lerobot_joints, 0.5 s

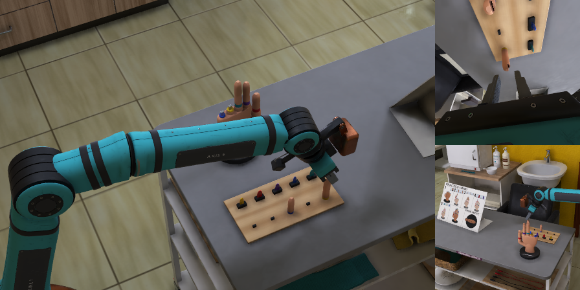R joints -10 12 87 4 55 -10, 859 152 107, 41 13 -90, -31 95 0, 31. Camera 502 -905 1480, 6 65 -75, 99 -13 -4
{"j1.pos": -9.9, "j2.pos": 11.7, "j3.pos": 87.4, "j4.pos": 4.0, "j5.pos": 55.2, "j6.pos": -9.6, "grip.pos": 28}

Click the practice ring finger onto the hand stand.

{"j1.pos": -9.9, "j2.pos": 12.2, "j3.pos": 91.5, "j4.pos": 4.2, "j5.pos": 50.5, "j6.pos": -9.9, "grip.pos": 28}
